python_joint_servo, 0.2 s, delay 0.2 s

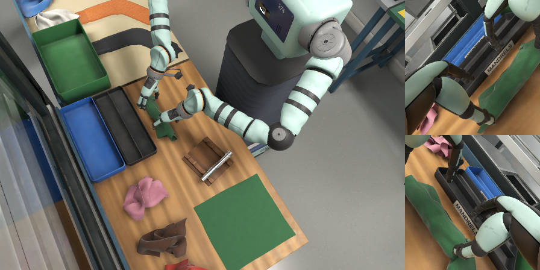R joints 77 37 -93 87 49 -46 89, 551 -35 865, 4 10 -99, 93 36 8, 56, tips 13 5 104, 18 74 105, 3 74 105. L joints 58 40 -68 97 46 -68 89, 537 78 871, 7 -10 -99, -98 17 -9, 72, tips 13 1 105, 17 -81 107, 4 -85 105. Torso joints 293. Base. Camera 751 552 1938, -27 -31 -91, -87 49 8
right.servo_j([1.347, 0.647, -1.623, 1.523, 0.853, -0.810, 1.558])
right.gripper.move(0.056)
right.move_thumb(0.013, 0.005, 0.104)
right.move_index(0.018, 0.074, 0.105)
right.move_middle(0.003, 0.074, 0.105)
left.servo_j([1.004, 0.707, -1.192, 1.687, 0.796, -1.194, 1.559])
left.gripper.move(0.072)
left.move_thumb(0.013, 0.001, 0.105)
left.move_index(0.017, -0.081, 0.107)
left.move_middle(0.004, -0.085, 0.105)
torso.move(0.293)
base.move(0.000, 0.000, 0.000)

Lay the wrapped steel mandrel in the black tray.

right.servo_j([1.340, 0.648, -1.622, 1.517, 0.846, -0.790, 1.547])
right.gripper.move(0.058)
right.move_thumb(0.013, 0.004, 0.104)
left.servo_j([1.004, 0.673, -1.199, 1.643, 0.779, -1.176, 1.549])
left.gripper.move(0.065)
left.move_thumb(0.013, -0.001, 0.104)
left.move_index(0.017, -0.080, 0.105)
left.move_middle(0.004, -0.079, 0.105)
